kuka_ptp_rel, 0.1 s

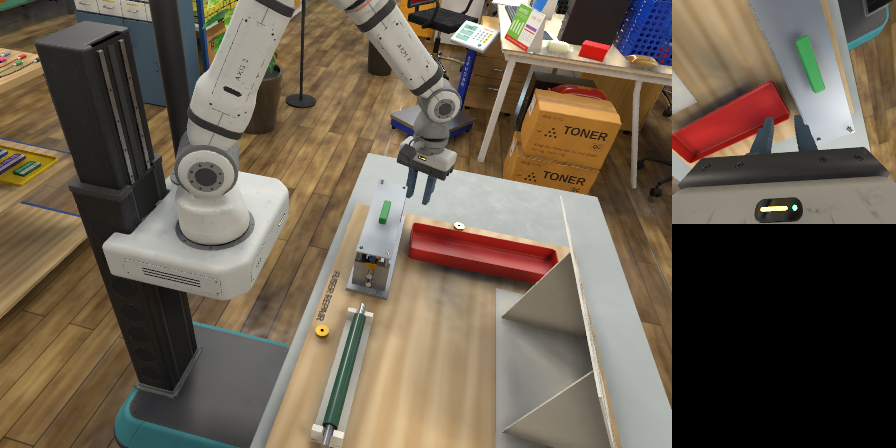R joints -21 18 119 0 43 -47, 473 162 158, 1 1 -100, -93 37 -1, 29. Torso joints 484. Base. Camera 439 -695 733, -13 77 -63, 97 23 7

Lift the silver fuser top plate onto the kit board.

PTP_REL {A1 0.94, A2 -2.57, A3 2.92, A4 -0.10, A5 -0.24, A6 -5.43}
